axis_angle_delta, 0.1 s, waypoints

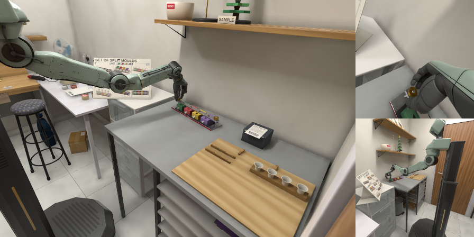R 848 -235 76, 0 -1 -100, 98 22 -1, 36, tips 20 28 149, 31 83 150, 8 84 150, -13 48 79. Base. Camera -188 -947 594, 72 50 -48, 58 -81 3

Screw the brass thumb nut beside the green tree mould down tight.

position: 0.0 0.0 0.0; rotation: 0.20 -0.02 0.98 2.1; gripper: 3.6; thumb: 0.0 -0.1 0.0; index: 0.0 0.0 0.0; middle: 0.0 0.0 0.0; ring: 0.0 0.0 0.0
base: 0.0 0.0 0.0
